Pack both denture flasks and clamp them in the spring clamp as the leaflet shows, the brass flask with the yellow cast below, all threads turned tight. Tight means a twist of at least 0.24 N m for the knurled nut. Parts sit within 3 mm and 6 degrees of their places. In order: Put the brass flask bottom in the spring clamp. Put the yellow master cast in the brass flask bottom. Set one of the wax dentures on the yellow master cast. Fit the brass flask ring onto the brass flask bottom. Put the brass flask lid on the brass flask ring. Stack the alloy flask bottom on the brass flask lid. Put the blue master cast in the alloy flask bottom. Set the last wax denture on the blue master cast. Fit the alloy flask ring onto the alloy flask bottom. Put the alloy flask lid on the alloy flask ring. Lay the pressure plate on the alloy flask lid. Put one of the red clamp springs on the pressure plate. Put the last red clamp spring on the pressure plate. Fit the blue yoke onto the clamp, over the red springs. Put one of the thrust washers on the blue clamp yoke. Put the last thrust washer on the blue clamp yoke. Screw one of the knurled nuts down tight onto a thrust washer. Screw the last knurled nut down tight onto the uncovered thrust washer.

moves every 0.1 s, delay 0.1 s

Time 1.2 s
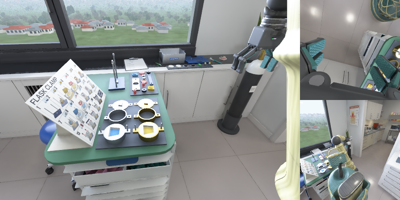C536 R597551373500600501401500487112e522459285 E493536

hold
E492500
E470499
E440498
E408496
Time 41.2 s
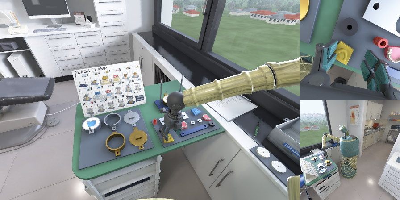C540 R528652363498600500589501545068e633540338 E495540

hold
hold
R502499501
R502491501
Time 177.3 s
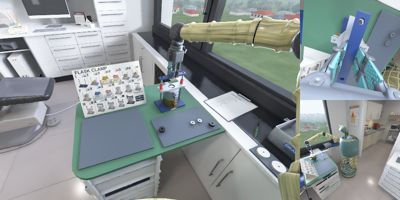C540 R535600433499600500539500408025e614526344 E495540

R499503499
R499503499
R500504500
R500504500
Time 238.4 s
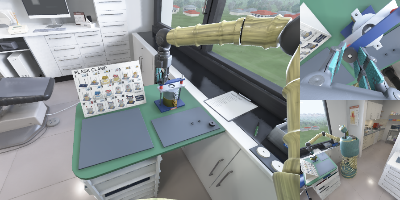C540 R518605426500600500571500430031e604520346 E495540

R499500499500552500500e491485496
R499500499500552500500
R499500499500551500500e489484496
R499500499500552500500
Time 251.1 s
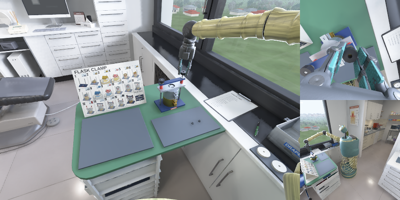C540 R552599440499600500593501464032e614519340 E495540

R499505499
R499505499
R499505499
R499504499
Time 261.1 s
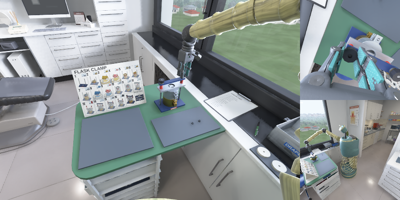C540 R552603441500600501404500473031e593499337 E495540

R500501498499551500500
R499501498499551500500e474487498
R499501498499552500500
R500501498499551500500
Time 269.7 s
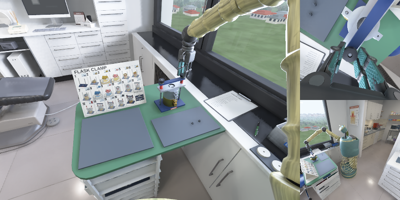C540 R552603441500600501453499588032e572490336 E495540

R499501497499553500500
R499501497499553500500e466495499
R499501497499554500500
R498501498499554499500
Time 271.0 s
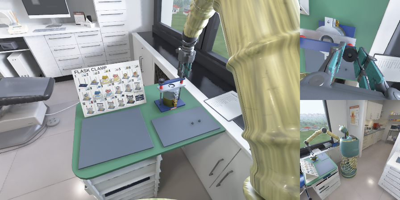C540 R552603441500600500596500528032e538489335 E495540

R499501500500496500500
R500500500500490500500
R500499499500475500500e520496499
R500499499500457500500
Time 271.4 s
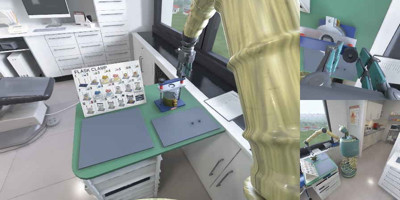C540 R552603441500600500592500540044e542489335 E495540

R501500500500448500500
R499500500500447501500
R499499500500447501500e539500500
R500499500500447500500
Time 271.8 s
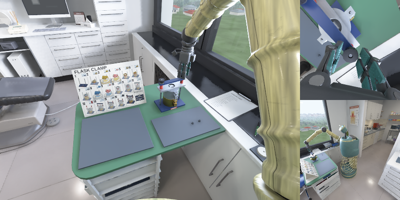C540 R552604441500600500537500593044e558488335 E495540

R500500500500446500500
R499500500500446500500e538506501
R499500499500447501500
R500499499500446501500
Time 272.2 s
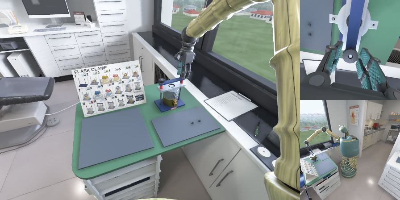C540 R552604441500600500456500590044e574490336 E495540

R500500500500446500500
R499500500500447500500e532513502
R499500500500447500500
R501500500500446500500
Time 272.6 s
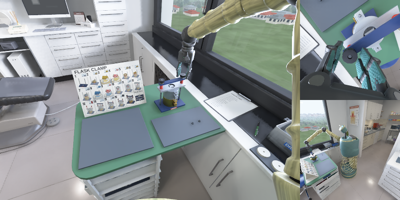C540 R552604440500600500404500528044e587496337 E495540

R500499500500446500500e528517502
R499499499500447500500
R499500500500447500500
R499500500500446500500e523517503
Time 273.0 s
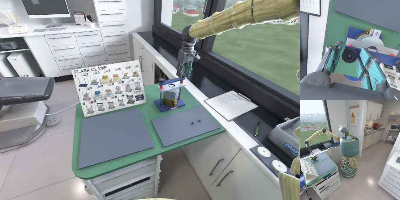C540 R552603440500600500415500448044e598503338 E495540

R499500500500446500500
R500500500500446500500
R500500499500446500500e518518503
R499500499500446500500
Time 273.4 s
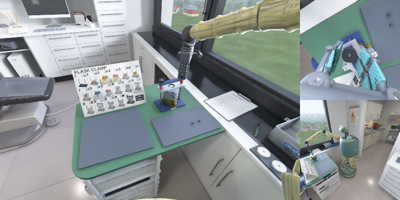C540 R552604440500600500493500400044e607511339 E495540

R500500500500448500500
R499500500500448500500e514517503
R499499499500448500500
R500500499500449500500
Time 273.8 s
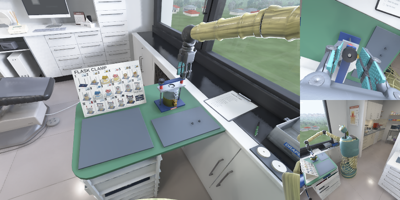C540 R552604440500600500567500425044e613518340 E495540

R500500500500449500500e510515502
R498500500500448500500
R500500500500458500500
R500500500500479500500
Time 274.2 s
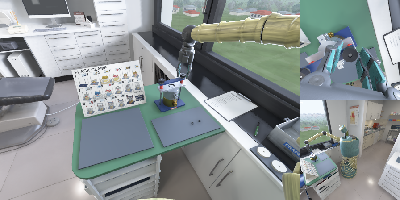C540 R552604440500600500599500484044e616523341 E495540

R499499499
hold
hold
R500500500500504500478
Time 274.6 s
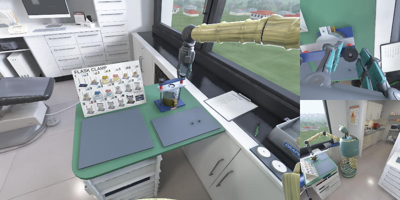C540 R552604440500600500600500494044e616523341 E495540

R499500500500511500500e500500500
R499500500500527500500
R500500500500543500500
R499500498500550500500e492488498
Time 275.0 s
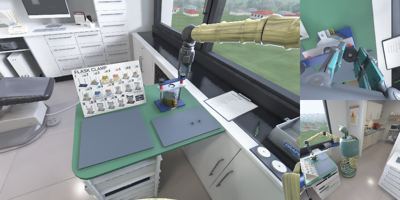C540 R552604440499600500593501464031e614520341 E495540

R499500499500552500500
R499500498500552500500
R499500498500552500500e489486498
R500500498500552500500
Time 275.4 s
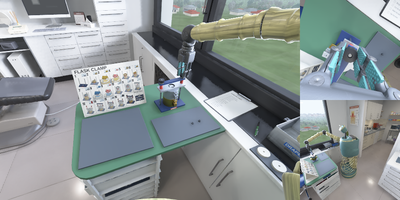C540 R552604441500600501540501409030e610514340 E495540

R500500498500551500500
R500500498500551500500e487486498
R500500498499551500500
R500500498499552500500
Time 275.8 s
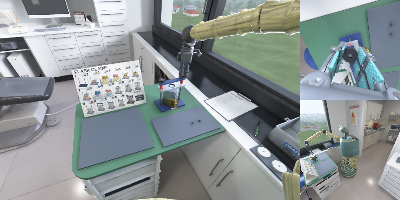C540 R552603441499600501454500411030e604508339 E495540

R500500498499552500500
R500500498499552500500e480485498
R500500498499552500500
R500501498499552500500e477485498
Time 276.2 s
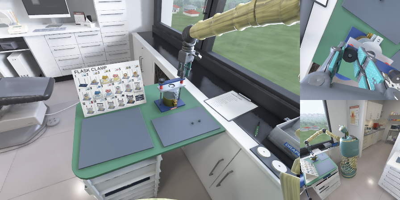C540 R552603441499600501408500461030e595500337 E495540

R499501498499551500500
R500501498499551500500
R500501498499552500500e473487498
R500501498499552500500
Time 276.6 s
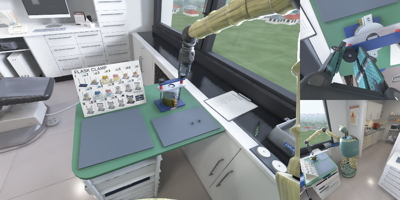C540 R552604441499600501407499537030e583494336 E495540

R500501498499552500500
R500501498499552500500e469491499
R500501498499552500500
R500501498499552500500
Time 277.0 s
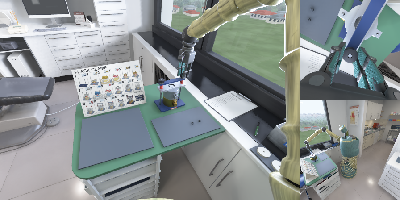C540 R552604441499600501462499593030e570489336 E495540

R500501498499551499500e467495500
R500501498499551499500
R500501498499551500500
R500501498499552500500
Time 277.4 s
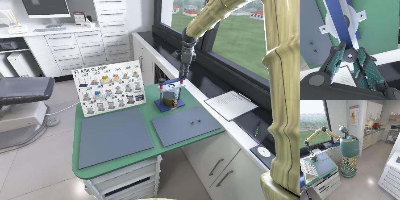C540 R552604441499600501539499592030e555487335 E495540

R500501499499552499500e465503501
R500501499498551499500
R500501499499548500500
R500501499499530500500
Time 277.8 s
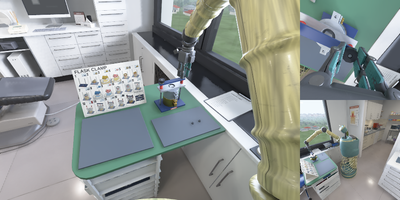C540 R552604441499600501592500538030e540489335 E495540

hold
hold
hold
hold
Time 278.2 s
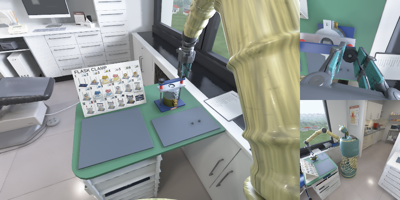C540 R552604441499600501598500521030e539489335 E495540

R500501499500495500513
R500501499500487500500
R500501499499471500500
R500499499499456500500
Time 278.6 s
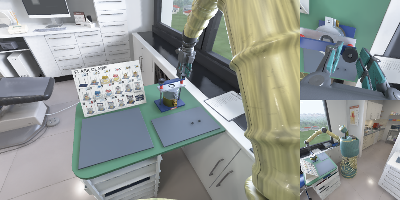C540 R552604441500600500586500552043e543489335 E495540

R500499500500450500500e535496500
R500499500500449500500
R500500500500449500500
R499500500500450501500e536503500
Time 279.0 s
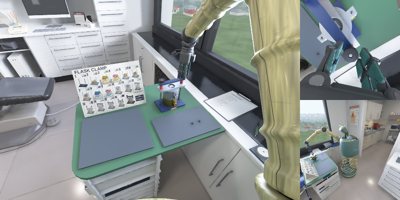C540 R552604441500600500533500594043e557488336 E495540

R499499500500449501500
R500499500500449500500
R500500499500449500500e534507501
R499500499500449500500
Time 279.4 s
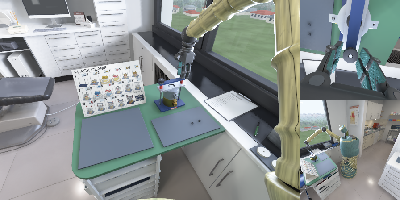C540 R552604440500600500456500590043e572490336 E495540

R500500500500449500500
R500500500500449500500e532512502
R499500500500449500500
R500500500500449501500
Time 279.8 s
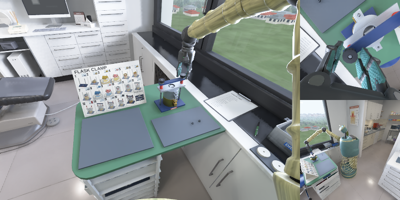C540 R552604441500600501405500533043e585495337 E495540

R499500500500449500500e528516503
R499499500500454500500
R500500499500471500500
hold
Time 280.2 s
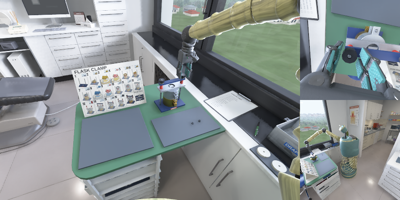C540 R552604440500600501405500469043e595501338 E495540

R499499499500499500500
hold
R499500500500501500478
R500500500500504500500
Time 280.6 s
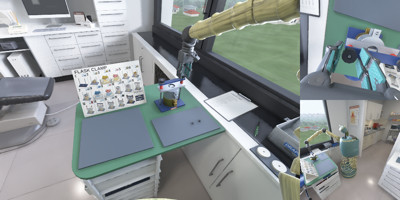C540 R552604440500600501405500468043e595501338 E495540

R500499500500511500500
R499499500500528500500
R499499499500544500500e480488498
R499499499500552500500
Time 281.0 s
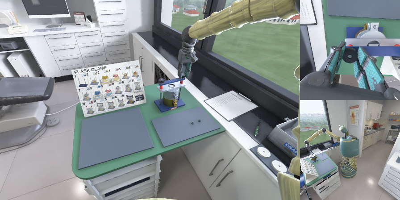C540 R552604441500600501400499508030e590497337 E495540

R500499499499554500500
R500500499499554500500e471487498
R500500499500554500500
R500500499500554500500
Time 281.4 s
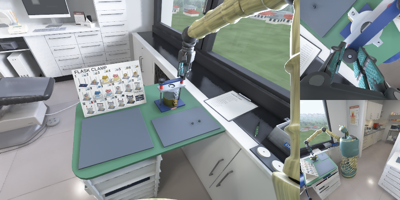C540 R552604441499600500437499578030e577492336 E495540

R500500499500554499500e466491498
R500500499499554499500
R500500498499552500500
R500500498500539500500
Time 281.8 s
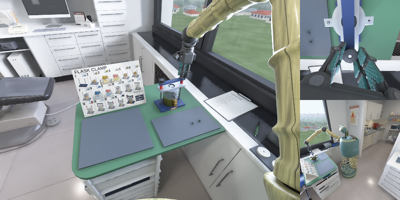C540 R552604441499600501512499599030e563488335 E495540

R500500498499526499500
R500500498499521499500
R500499499501496500500
hold
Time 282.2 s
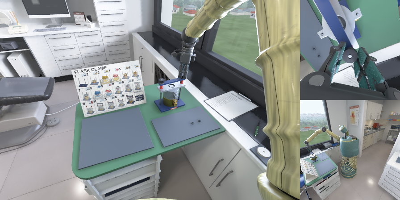C540 R552604441500600501529499596031e559488335 E495540

hold
hold
hold
R500499500499505500500
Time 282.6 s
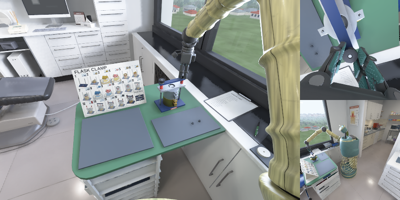C540 R552604441499600502526499596031e559488335 E495540

R500499499499511500500
R500499499500516500500
R500500500500496500500
R499500500500491500500
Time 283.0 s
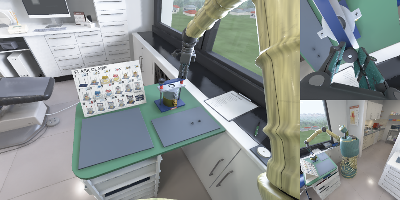C540 R552604441499600501530499595031e558488336 E495540

hold
hold
hold
R500500500500500500521
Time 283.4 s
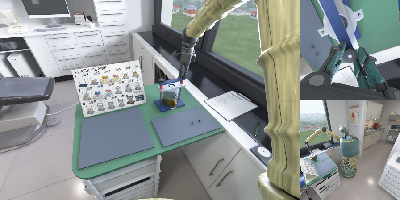C540 R552604441499600501528499596031e558488336 E495540

hold
hold
hold
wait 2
R500493499500500500538
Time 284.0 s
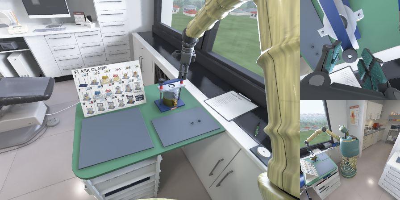C540 R552604441499600501528499596052e558488336 E495540

R500485499
R499475498
R498466495e502485486
R496462484e502478477
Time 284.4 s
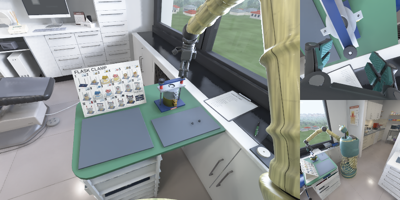C540 R552596440499600501528499596090e558483331 E495540

R494465472e499473470
R491470463e497470464
R490475458e496470462
R491482458e496473464
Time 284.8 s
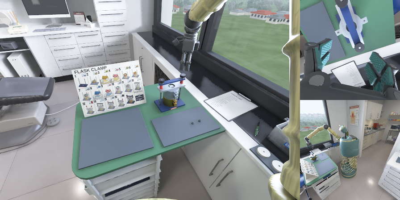C540 R549582427499600502528499596090e557471316 E495540

R492487461e497478468
R493493472e498486477
R495497483e499492486
R498499493e500497495
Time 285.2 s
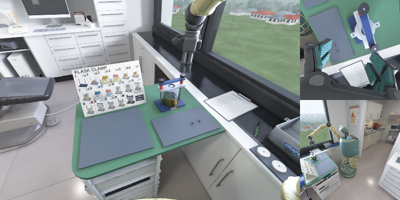C540 R546576412499600502528499596090e556463305 E495540

Re500499499
hold
hold
R499500499
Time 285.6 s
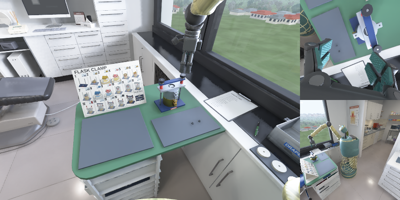C540 R546577412499600501528499596090e556463305 E495540

hold
hold
hold
hold
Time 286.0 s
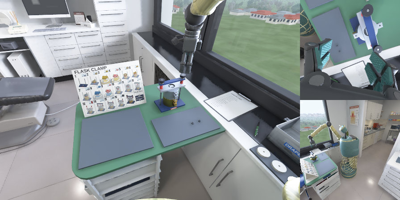C540 R546577411499600501528500596090e556463305 E495540

hold
hold
hold
hold
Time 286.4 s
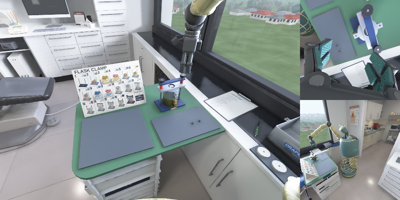C540 R546577411499600501528500596090e556463305 E495540

done
